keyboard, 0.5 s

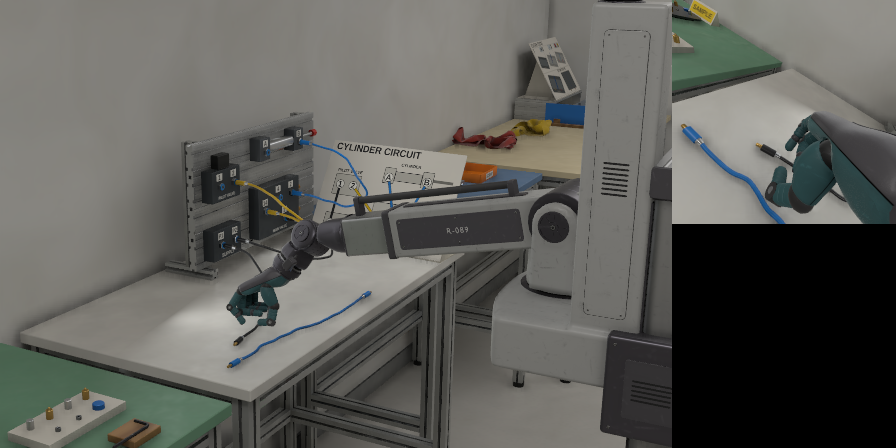R -176 778 1973, -8 97 -24, -96 -1 29, 11, tips 18 27 103, 17 69 106, 6 36 87, -9 31 78, -18 32 70. Base. Camera 809, 0 27 96, 100 0 0

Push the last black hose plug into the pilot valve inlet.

> a31 f31 s11
